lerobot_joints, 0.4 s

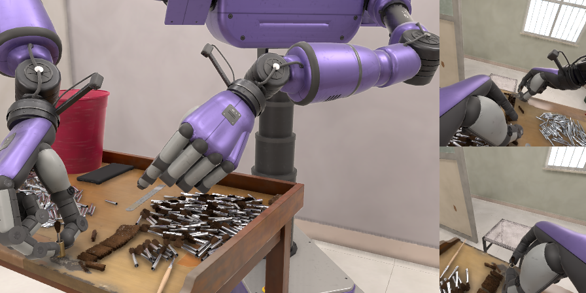R joints -50 111 12 101 11 -19 148, 768 -702 20, 31 38 -87, 77 -63 0, 0, tips 29 62 195, 32 97 198, 11 77 112, -17 72 99, -38 73 90. L joints 69 -15 -89 70 34 -37 96, 621 -532 89, -24 -68 -69, -94 34 0, 3, tips 26 -61 217, 28 -102 219, 11 -76 130, -17 -70 116, -37 -69 105. Torso joints 412. Camera 1466 -625 367, -93 26 -25, 27 96 0
{"right_j1.pos": -50.2, "right_j2.pos": 111.3, "right_j3.pos": 11.7, "right_j4.pos": 100.8, "right_j5.pos": 10.5, "right_j6.pos": -19.2, "right_j7.pos": 148.0, "right_grip.pos": 0, "right_thumb_x.pos": 29.2, "right_thumb_y.pos": 61.8, "right_thumb_z.pos": 195.3, "right_index_x.pos": 31.7, "right_index_y.pos": 97.4, "right_index_z.pos": 198.0, "right_middle_x.pos": 11.4, "right_middle_y.pos": 76.7, "right_middle_z.pos": 111.6, "right_ring_x.pos": -17.1, "right_ring_y.pos": 72.0, "right_ring_z.pos": 99.2, "right_little_x.pos": -38.1, "right_little_y.pos": 72.5, "right_little_z.pos": 89.9, "left_j1.pos": 68.6, "left_j2.pos": -14.6, "left_j3.pos": -89.4, "left_j4.pos": 69.5, "left_j5.pos": 34.2, "left_j6.pos": -37.0, "left_j7.pos": 96.2, "left_grip.pos": 2, "left_thumb_x.pos": 26.1, "left_thumb_y.pos": -60.7, "left_thumb_z.pos": 217.4, "left_index_x.pos": 27.9, "left_index_y.pos": -102.5, "left_index_z.pos": 219.4, "left_middle_x.pos": 11.0, "left_middle_y.pos": -76.5, "left_middle_z.pos": 130.3, "left_ring_x.pos": -17.4, "left_ring_y.pos": -70.2, "left_ring_z.pos": 115.7, "left_little_x.pos": -37.2, "left_little_y.pos": -68.5, "left_little_z.pos": 104.5, "t1.pos": 411.7}

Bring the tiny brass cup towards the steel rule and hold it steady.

{"right_j1.pos": -49.2, "right_j2.pos": 111.6, "right_j3.pos": 10.7, "right_j4.pos": 101.0, "right_j5.pos": 11.2, "right_j6.pos": -19.0, "right_j7.pos": 147.6, "right_grip.pos": 0, "right_thumb_x.pos": 29.4, "right_thumb_y.pos": 65.3, "right_thumb_z.pos": 194.2, "right_index_x.pos": 31.8, "right_index_y.pos": 93.9, "right_index_z.pos": 196.6, "right_middle_x.pos": 11.4, "right_middle_y.pos": 78.7, "right_middle_z.pos": 109.6, "right_ring_x.pos": -18.1, "right_ring_y.pos": 75.0, "right_ring_z.pos": 98.2, "right_little_x.pos": -37.7, "right_little_y.pos": 73.7, "right_little_z.pos": 89.2, "left_j1.pos": 68.6, "left_j2.pos": -14.5, "left_j3.pos": -89.4, "left_j4.pos": 69.6, "left_j5.pos": 34.1, "left_j6.pos": -37.1, "left_j7.pos": 96.3, "left_grip.pos": 2, "left_thumb_x.pos": 26.2, "left_thumb_y.pos": -60.2, "left_thumb_z.pos": 218.0, "left_index_x.pos": 27.0, "left_index_y.pos": -102.7, "left_index_z.pos": 219.8, "left_middle_x.pos": 10.9, "left_middle_y.pos": -76.3, "left_middle_z.pos": 130.4, "left_ring_x.pos": -17.5, "left_ring_y.pos": -70.3, "left_ring_z.pos": 115.7, "left_little_x.pos": -37.0, "left_little_y.pos": -68.4, "left_little_z.pos": 104.6, "t1.pos": 411.7}
